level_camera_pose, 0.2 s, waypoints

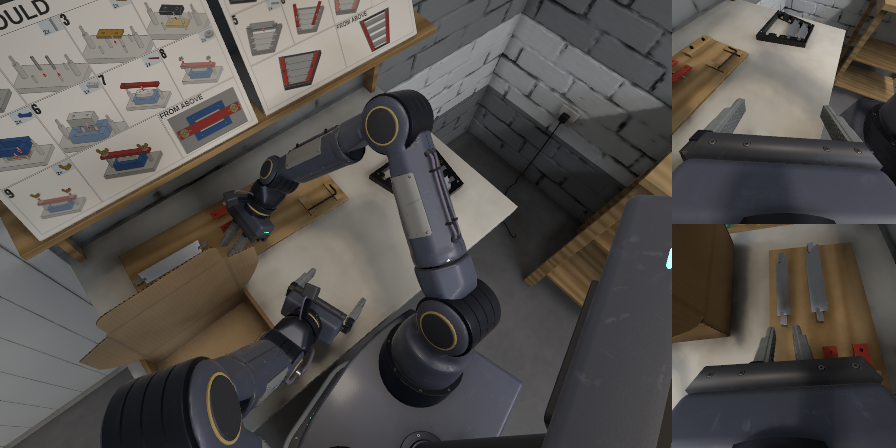R -214 876 415, -56 70 -44, -61 0 79, 24. L 32 806 290, 45 54 71, 85 -1 -53, 110. Base. Camera 1755, 4 88 48, 100 -4 0
R447719354444570456439500579024 L508701322545554571585499447110 B500500500

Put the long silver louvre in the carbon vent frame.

R435719348443570457440500580024
